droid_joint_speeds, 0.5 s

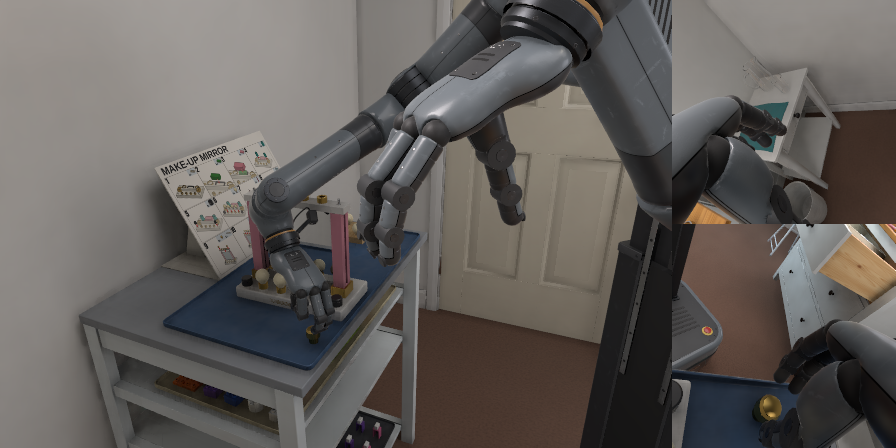R joints 24 37 -39 66 87 -73 -101, 473 -244 836, 0 0 -100, -30 95 0, 38, tips 17 20 124, 26 74 125, 6 74 124, -13 40 66. L joints 5 1 -12 140 -7 -108 10, 453 203 1198, 0 0 -100, -100 0 0, 96, tips 17 13 122, 29 -106 123, 6 -107 125, -18 -107 121. Torso joints 868. Camera 627 522 1346, -24 -89 -38, -96 28 -4

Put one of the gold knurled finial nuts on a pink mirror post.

[0.06, -0.14, -0.02, -0.29, 0.00, 0.05, -0.16, 0.84, 0.000, 0.026, 0.000, -0.003, -0.023, 0.000, 0.000, -0.024, 0.000, 0.000, 0.000, 0.000, 0.00, 0.00, 0.00, 0.00, 0.00, 0.00, 0.00, 0.00, 0.000, 0.000, 0.000, 0.000, 0.000, 0.000, 0.000, 0.000, 0.000, 0.000, 0.000, 0.000, 0.000]
